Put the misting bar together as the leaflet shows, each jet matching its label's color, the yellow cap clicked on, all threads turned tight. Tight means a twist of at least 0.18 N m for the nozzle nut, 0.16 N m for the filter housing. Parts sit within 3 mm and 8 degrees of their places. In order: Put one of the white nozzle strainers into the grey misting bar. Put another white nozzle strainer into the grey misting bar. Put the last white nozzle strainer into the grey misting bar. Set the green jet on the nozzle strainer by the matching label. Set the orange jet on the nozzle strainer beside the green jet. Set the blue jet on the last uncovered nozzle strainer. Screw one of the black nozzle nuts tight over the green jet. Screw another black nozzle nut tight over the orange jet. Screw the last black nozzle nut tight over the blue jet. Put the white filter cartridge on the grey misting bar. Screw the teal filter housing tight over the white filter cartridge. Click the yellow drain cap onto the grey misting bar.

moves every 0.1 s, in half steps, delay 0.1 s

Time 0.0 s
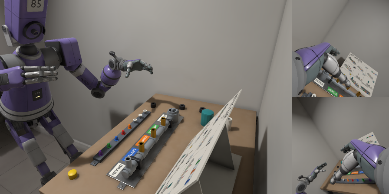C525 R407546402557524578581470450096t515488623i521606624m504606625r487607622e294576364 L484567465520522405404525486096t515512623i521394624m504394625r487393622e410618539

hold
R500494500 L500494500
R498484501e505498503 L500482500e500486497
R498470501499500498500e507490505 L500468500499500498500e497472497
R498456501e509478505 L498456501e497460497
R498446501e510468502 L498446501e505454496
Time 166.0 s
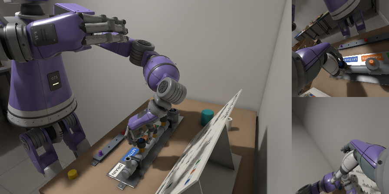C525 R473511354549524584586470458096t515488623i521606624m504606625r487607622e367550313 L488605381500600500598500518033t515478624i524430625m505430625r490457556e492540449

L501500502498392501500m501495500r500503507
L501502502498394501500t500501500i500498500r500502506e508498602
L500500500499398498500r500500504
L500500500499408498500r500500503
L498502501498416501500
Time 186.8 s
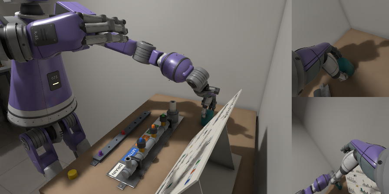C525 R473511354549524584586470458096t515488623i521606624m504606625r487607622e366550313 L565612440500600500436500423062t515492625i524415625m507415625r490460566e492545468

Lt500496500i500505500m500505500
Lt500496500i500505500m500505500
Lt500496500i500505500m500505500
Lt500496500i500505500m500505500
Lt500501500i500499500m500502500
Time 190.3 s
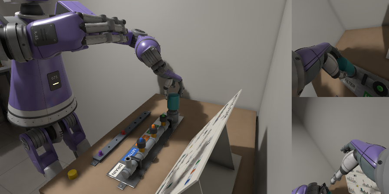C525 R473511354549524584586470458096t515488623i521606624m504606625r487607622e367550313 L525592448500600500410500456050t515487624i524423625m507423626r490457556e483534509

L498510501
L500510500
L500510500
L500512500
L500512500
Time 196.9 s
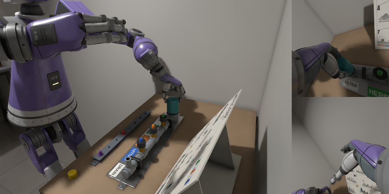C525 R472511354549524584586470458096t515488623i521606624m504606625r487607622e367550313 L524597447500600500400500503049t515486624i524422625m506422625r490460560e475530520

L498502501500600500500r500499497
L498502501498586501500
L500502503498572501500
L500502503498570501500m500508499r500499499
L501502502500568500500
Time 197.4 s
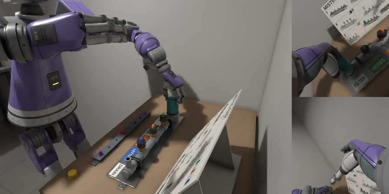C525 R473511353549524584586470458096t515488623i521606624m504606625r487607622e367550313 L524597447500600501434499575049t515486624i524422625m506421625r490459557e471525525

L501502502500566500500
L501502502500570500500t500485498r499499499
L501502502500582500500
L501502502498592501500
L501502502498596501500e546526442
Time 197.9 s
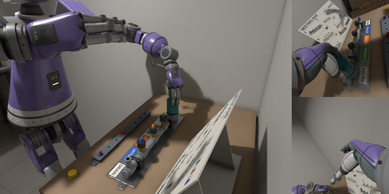C525 R472511353549524584586470458096t515488623i521606624m504606625r487607622e367550313 L524597447500600501497500600049t515486624i524422625m507421625r489457556e476529519

L501502502500600500500
L500502500501604502500
L500502500501604502500
L502502499503606500500
L502500499502602499500e537500413
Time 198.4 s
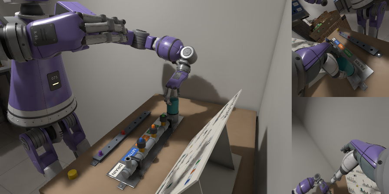C525 R473511354549524584586470458096t515488623i521606624m504606625r487607622e367550313 L524598448500600499579500561049t515486624i524422625m507421625r489457556e489535498

L500500500501586502500
L500500500501562502500t499489499i499506500m500506499
L500500500503512500500t500496500i500502500m500502500
L500500500502466499500t500501500i500499500m500499500
L500500500500426500500m500499500
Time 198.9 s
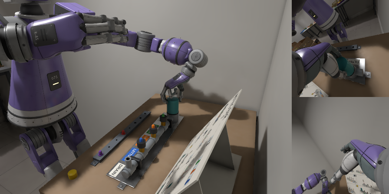C525 R473511353549524584586470458096t515488623i521606624m504606625r487607622e366550313 L524598448500600500598500519051t514487624i524421625m507421626r489457556e492535490

L500500500500406500500t501502500i500498500m500498500e471494575
L500500500500398500500t501502500i500497500m500498500
L500500500500394500500t501505500i500494500m500495500r500501502
L500500500497394500500t500504500r500501505
L500498500497398500500
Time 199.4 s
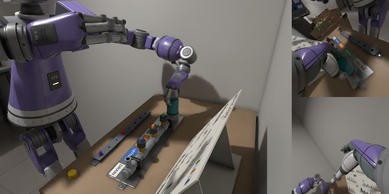C525 R473511354549524584586470458096t515488623i521606624m504606625r487607622e366550313 L524598448500600501548499588060t515491624i524416625m507416626r489458557e481532512

L501498502500400500500r501501506
L500500500500406500500r501501505
L499500498499416498500r501501505
L497500500499426498500
L497500500497432500500
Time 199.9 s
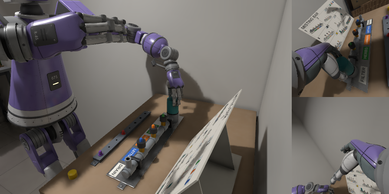C525 R473511354549524584586470458096t515488623i521606624m504606625r487607622e366550313 L524598448500600501464499593063t515492624i524414625m507414626r490460565e472526524

L499500498497432500500
L499500498500430500500
L503500500500430500500
L504500499499420498500
L503500500500408500500t500499500i499501500m499501500
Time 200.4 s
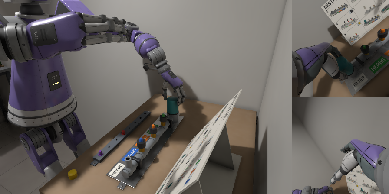C525 R473511354549524584586470458096t515488623i521606624m504606625r487607622e366550313 L524598448499600500415499553063t515492624i524414625m507414626r491460566e471527524

L502498499500398500500t500494500i499506500m499505500
L502500499502394499500m500505500
L502500499502408499500t500495500i500505500m500505500
L500500500502426499500t500496500i500505500m500505500
L498500501503454500500t500501500i500505500m500505500
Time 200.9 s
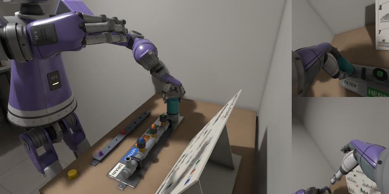C525 R473511353549524584586470458096t515488623i521606624m504606625r487607622e366550313 L524597447500600499405500470053t515488624i523420625m506420626r491460566e479540511

L500500500501480502500t501500500i501500500m500501500
Lt501494500i500502500m500503499r500500499
Lt501487499i499504499m500505498r500500497
Lt501484498i499506499m500507498
L500502500500514500500t501486498i499507499r500500497
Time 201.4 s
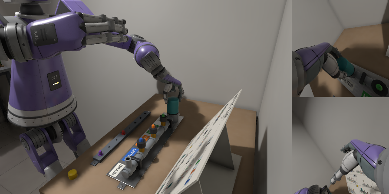C525 R473511354549524584586470458096t515488623i521606624m504606625r487607622e366550313 L524597447500600500410500456050t515486624i524422625m506421625r491460564e480541509

L500500500500536500500t501485498i499508499m500509498r500500497
L500500500500564500500
L500502500500588500500r499500497
L498502501500602500500
L498502501500602500500r500499497
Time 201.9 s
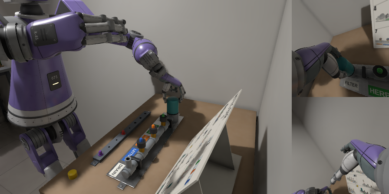C525 R472511354549524584586470458096t515488623i521606624m504606625r487607622e366550313 L524598447500600500400500508049t515486624i524422625m506422625r490459560e474532521

L498502501498596501500
L498502501498582501500
L500502503498572501500r500499498
L500502503500570500500
L500502503500568500500
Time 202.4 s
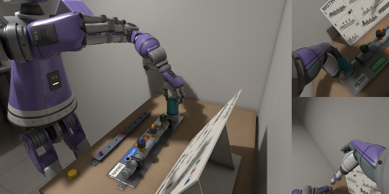C525 R473511353549524584586470458096t515488623i521606624m504606625r487607622e366550313 L524598447500600501436499577049t516486624i524422625m506421625r490458557e470526525

L501502502500568500500
L501502502500572503500
L501502502500582503500t498486498r500499500
L500502500498590501500
L500502500500598500500e545528441
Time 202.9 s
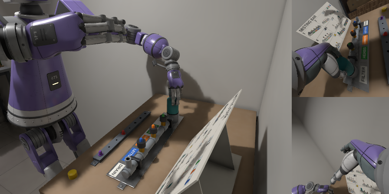C525 R472511353549524584586470458096t515488623i521606624m504606625r487607622e366550313 L524598447500600500499500600049t516486624i524422625m506421625r490457556e476532518

L500502500500604500500
L501502502501606502500
L501500502501608502500
L500502500501606502500
L500502500501600502500e536498414
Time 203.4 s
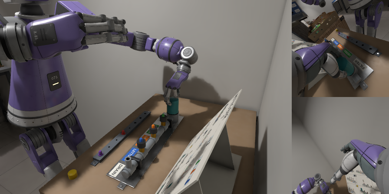C525 R472511353549524584586470458096t515488623i521606624m504606625r487607622e367550313 L524598448501600499581500558049t515485624i524422625m506421625r490457556e489537497

L500500500503582500500
L500500500503552500500t500491499i499505500m500506499
L500500500501502502500t500498500i500501500m500501500
L500500500501456502500t500501500i500499500m500499500
L500500500500422500500t500501500i500499500m500499500
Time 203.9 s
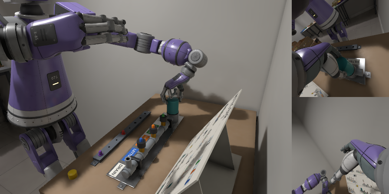C525 R473511353549524584586470458096t515488623i521606624m504606625r487607622e367550313 L524598448500600500597500522051t514486624i524421625m506420625r490457556e491537491

L500500500500406500500t500502500i500498500m500498500
L500498500500398500500t501502500i500498500m500497500e461488586
L500498500500394500500t501505500i500494500m500494500r500501502
L500500500498396501500m500496500r500502506
L498502501498398501500t500503500i500497500r500503507
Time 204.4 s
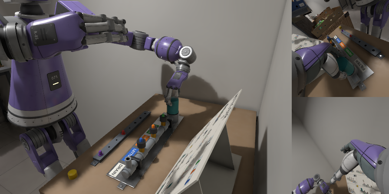C525 R473511354549524584586470458096t515488623i521606624m504606625r487607622e366550313 L524598448500600501544499590060t515491624i524416625m506415625r490457557e480534512

L498500501499402498500r500502506
L498500501499408498500r500501504
L499500498497418500500r500500503
L499498498497428500500
L497500500500432500500
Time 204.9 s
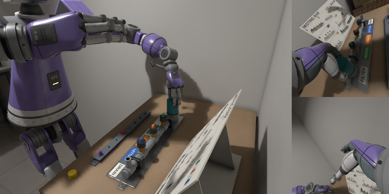C525 R473511354549524584586470458096t515488623i521606624m504606625r487607622e366550313 L524598448500600501462499592063t515493624i524414625m506414625r490460565e471527525

L499500498500432500500
L499500498498432501500
L502500499500430500500e500518497
L502500499500418500500
L502500499499404498500t500498500i500502500m500502500
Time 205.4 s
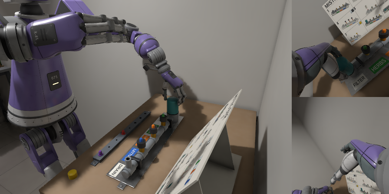C525 R473511354549524584586470458096t515488623i521606624m504606625r487607622e367550313 L524598448499600501414499552063t515493624i524414625m506414625r490460566e471530524

L503498500500394497500t500494500i500506500m500505500
L503500500502394499500
L502500499502412499500t500495500i500505500m500505500
L500500500503430500500t500501500i500505500m500505500
L500500500501458502500t500501500i500505500m500505500
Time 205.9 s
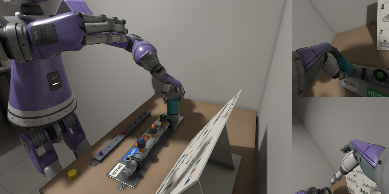C525 R473511353549524584586470458096t515488623i521606624m504606625r487607622e367550313 L524598447501600499405500467053t515488624i524420625m506420625r490460566e478544511

Lt501498500i499501500m500501500
Lt501491500i499503500m500503499r500500499
Lt501486499i499505499m500505498r500500497
Lt501485498i499507499m500507498
Lt501485498i499509499m500508498r500500497
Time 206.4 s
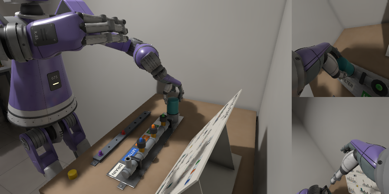C525 R473511354549524584586470458096t515488623i521606624m504606625r487607622e366550313 L524598447500600500410500456050t515486624i524421625m506421625r490460564e478545509

L498500501500508500500r500500497
L498500501500530500500
L500500500500556500500t500486498r500500497
L500502500500580500500
L500502500500596500500t499486498r500499497
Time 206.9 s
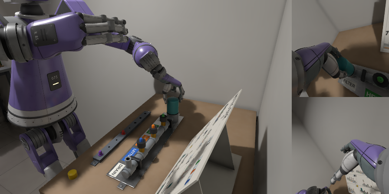C525 R473511353549524584586470458096t515488623i521606624m504606625r487607622e367550313 L524598447500600500401500484049t516486624i524422625m506422625r490460560e475539517

L498502501500604500500
L498502501498602501500
L498502501498586501500r500499499e489458522
L500502503498576501500
L500502503500572500500
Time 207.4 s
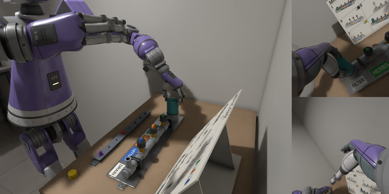C525 R473511353549524584586470458096t515488623i521606624m504606625r487607622e367550313 L524598447500600501424499566049t515486624i524422625m506422625r490458557e470527526

L500502503500570500500r500499499
L503502503500572500500
L503502503500574500500
L501500502498582501500
L501502502498592501500
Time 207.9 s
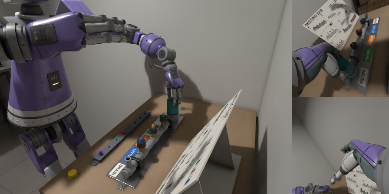C525 R472511353549524584586470458096t515488623i521606624m504606625r487607622e367550313 L524598447500600501481499598049t515486624i524422625m506422625r490457556e474530521

L501502502500598500500
L501500502500602500500
L501502502500604500500e551522414
L502502499500606500500
L502502499503604500500e546500408
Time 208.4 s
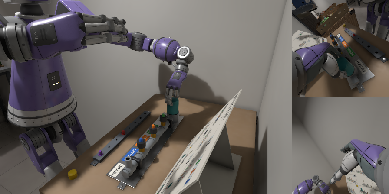C525 R472511354549524584586470458096t515488623i521606624m504606625r487607622e366550313 L524598448500600499567500574049t515486624i524422625m506422625r490457556e486538502

L500500500503602500500
L502500499502584499500
L502500499500554500500t499490499i500506499m500505499
L500500500500506500500t500497500i500502500m500502500
L500500500503460500500t500501500i500499500m500499500
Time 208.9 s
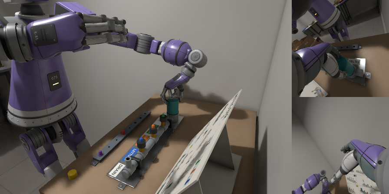C525 R473511353549524584586470458096t515488623i521606624m504606625r487607622e367550313 L524598447500600499599500513050t515486624i525422625m506422625r490457556e492537489

L502500499502424499500t500501500i499498500m500499500
L502500499500404500500t500502500i499498500m500498500e469494576
L501500502500396500500t500502500i500498500m500498500
L500500503500394500500t501505500i500494500m500494500r500501502
L498500501497398500500r500501505
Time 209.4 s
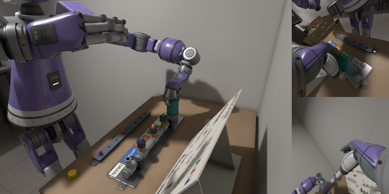C525 R473511354549524584586470458096t515488623i521606624m504606625r487607622e367550313 L524598448500600501562499579056t514489624i524419625m506418625r490457556e483536507

L500498500497396500500t500502500r500503506
L500498500499400498500i500499500r500502506
L500500500499406498500r500501505
L500500500499416498500
L499500498497428500500r500500502
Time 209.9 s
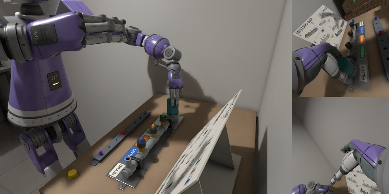C525 R473511354549524584586470458096t515488623i521606624m504606625r487607622e367550313 L524598448500600501476499597063t515492624i524414625m506414625r490460564e472528523

L499500498498432501500
L497500500498432501500r500500501
L499498498499432498500
L502500499500430500500
L502500499500420500500e506534485
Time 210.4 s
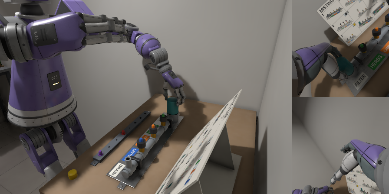C525 R473511354549524584586470458096t515488623i521606624m504606625r487607622e367550313 L524598448500600500423499564063t515492624i524414625m506414625r490460566e470528525

L502500499500404500500t500498500i500501500m500501500
L503500500500398497500t500494500i500505500m500505500
L503500500502396499500
L500500500502408499500t500495500i500505500m500505500
L500500500502430499500t500501500i500505500m500505500
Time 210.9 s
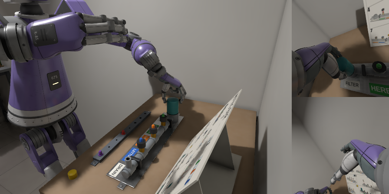C525 R473511354549524584586470458096t515488623i521606624m504606625r487607622e366550313 L524598447500600499402500481055t514488624i524418625m506418625r490460566e476543513

L500500500501458502500t501501500i500505500m500505500
L500500500501482502500i500505500m500505500
Lt501496500i499501500m500501500
Lt501490500i499503500m500503499r500500498
Lt501485499i499506499m500506498r500500497
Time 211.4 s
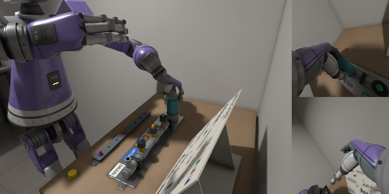C525 R473511354549524584586470458096t515488623i521606624m504606625r487607622e366550313 L524598448500600500410500456052t515488624i524422626m506421626r490460566e477547508

L500502500500516500500t501486498i499507499m500507498
L500502500500540500500t500485498i499509499m500509498r500500497e491470533
L500502500500568500500r500500497
L500502500500588500500
L498502501500602500500r500500497
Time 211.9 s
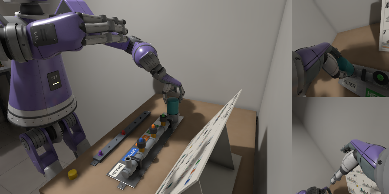C525 R473511354549524584586470458096t515488623i521606624m504606625r487607622e366550313 L524598447500600500400500491049t515487624i524423626m506422625r490460561e474539518

L498502501500606503500
L498502501500594503500r500499497
L498502501498582501500
L500502503497574500500
L500502503500572500500r500499499
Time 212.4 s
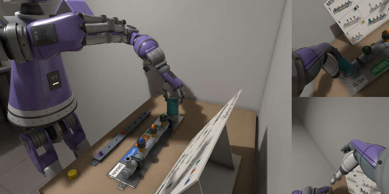C525 R473511353549524584586470458096t515488623i521606624m504606625r487607622e366550313 L524598447499600500428499569049t515486624i524422626m506422625r490459557e470528526

L500502503500570500500
L500502503500570500500e516506485
L501502502500578500500r500499499
L501502502500586500500
L501502502498594501500
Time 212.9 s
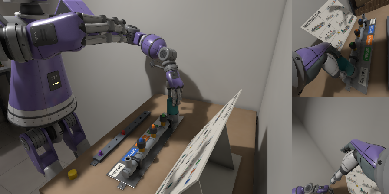C525 R472511353549524584586470458096t515488623i521606624m504606625r487607622e366550313 L524598447501600500487500599049t515486624i524422626m506422625r490458556e474532520

L501502502501602502500
L501502502501606502500
L501502502501606502500e553520410
L501502502500604500500
L501502502502606499500t499486498e545496409
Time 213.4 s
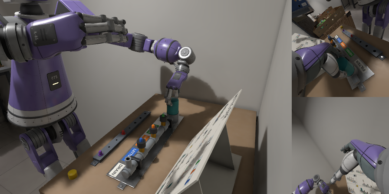C525 R473511353549524584586470458096t515488623i521606624m504606625r487607622e367550313 L524598447500600499572500569049t515486624i524422626m506422625r490457556e487539500

L501502502503596500500
L503502500503576500500
L502500499501536502500t500493499i500504499m500504499
L500500500500488500500t501500500i500501500m500501500
L500500500502446499500t500501500i500499500m500499500
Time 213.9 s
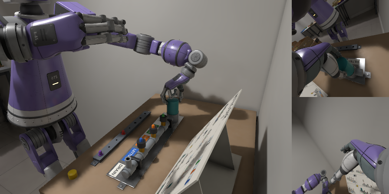C525 R473511353549524584586470458096t515488623i521606624m504606625r487607622e366550313 L524598447500600500599500515050t515487624i524422625m506421625r490457556e491538489

L501500502502414499500t500501500i500498500m500498500
L503500500500400500500t500502500i500498500m500498500e466494582
L501500502498396501500t500503500i500497500m500498500
L500500500498396501500t500505500i499493500m500495500r500501504
L500500500500394500500t500503500i499494500m500495500r500502506
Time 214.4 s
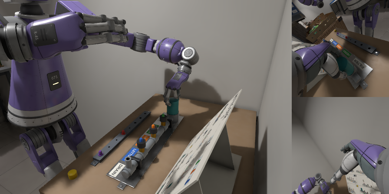C525 R473511354549524584586470458096t515488623i521606624m504606625r487607622e366550313 L524599448500600501556499583057t515490624i524418626m506418625r490457556e482537509

L500498500499398498500i500497500m500497500r500503507
L498498501497402500500r500501505
L498500501497410500500i500501500r500500504
L499502498499420498500
L499500498499430498500
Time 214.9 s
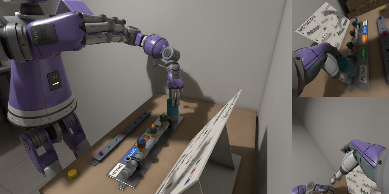C525 R472511354549524584586470458096t515488623i521606624m504606625r487607622e366550313 L524598448500600501471499596063t515492624i524414626m506414625r490460565e472529524

L499500498498432501500r500500501
L499500498498432501500
L499500498500430500500
L502498499500426500500e501526494
L503500500500414500500
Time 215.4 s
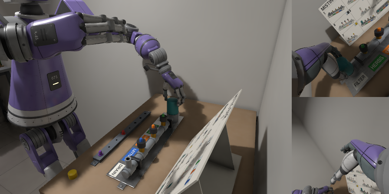C525 R473511354549524584586470458096t515488623i521606624m504606625r487607622e367550313 L524598448499600500419499559063t515492624i524414626m506414625r490460566e470530525

L503500500500402497500t500496500i500502500m500503500
L503498500500394497500t500494500i500504500m500505500
L502500499500400500500i500504500m500505500
L500500500500416500500t500495500i500504500m500505500
L500500500503438500500t500501500i500505500m500505500
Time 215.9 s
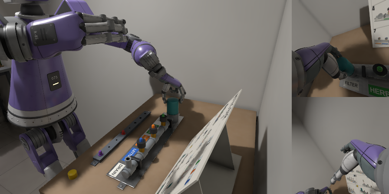C525 R473511354549524584586470458096t515488623i521606624m504606625r487607622e367550313 L524598447500600499403500476054t514488624i524418626m506419625r490460566e476545512

L500500500503466500500i500505500m500505500
Li500505500m500501500
Lt501496500i500501499m500502499
Lt501490499i500503499m500504498r500500498
L497502500501506502500t501484498i499506499m500507498r500500497e501490504
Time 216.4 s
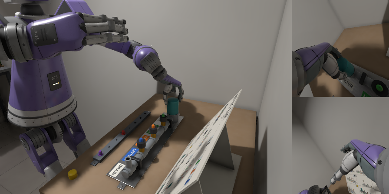C525 R473511354549524584586470458096t515488623i521606624m504606625r487607622e367550313 L524598448500600500410500456052t515488624i524422625m507421625r490460566e477549508

L500500500500526500500t501483498i499509499m499509498
L500500500500550500500t501483498i499510499m499511498r500500497
L500502500500576500500m500510498r500500497
L500502500498598501500
L498502501498606501500t500482498r500500497
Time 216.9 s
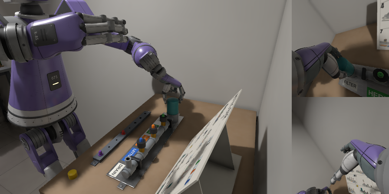C525 R473511354549524584586470458096t515488623i521606624m504606625r487607622e366550313 L524598447500600500400500498049t515486624i524423625m506422625r490460561e473538520

L498502501500604500500
L498502501500592500500
L498502501498578501500r500499498
L498502501498570501500e504480502
L500502503500570500500
